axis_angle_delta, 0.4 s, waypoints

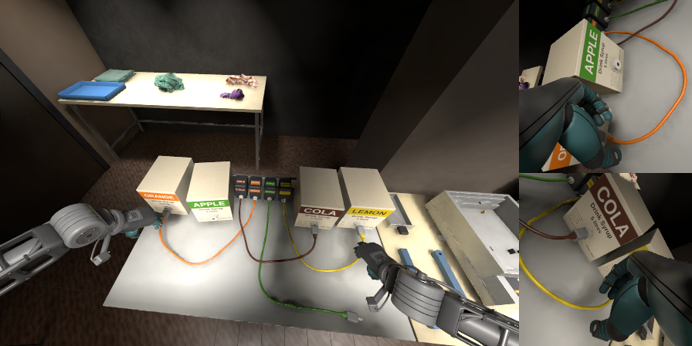R 398 -340 138, 3 -31 -95, 98 19 -3, 41, tips 16 19 124, 23 75 125, 6 75 125, -10 40 66. L 479 388 185, 8 35 -93, -70 69 19, 42, tips 16 -18 124, 24 -75 126, 7 -75 125, -10 -40 66. Base. Camera 238 1 762, 66 1 -75, 2 -100 0

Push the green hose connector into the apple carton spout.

right position: -5.3 3.5 -4.4; rotation: -0.42 -0.07 -0.90 17.1; gripper: 4.1; thumb: 0.0 0.0 0.0; index: 0.0 0.0 0.0; middle: 0.0 0.0 0.0; ring: 0.0 0.1 -0.1
left position: -3.2 -1.1 -0.4; rotation: -0.47 -0.21 0.86 17.8; gripper: 4.2; thumb: 0.0 0.0 0.0; index: 0.0 -0.1 0.0; middle: 0.0 -0.1 0.0; ring: 0.0 0.0 0.0
base: -0.1 0.0 0.0
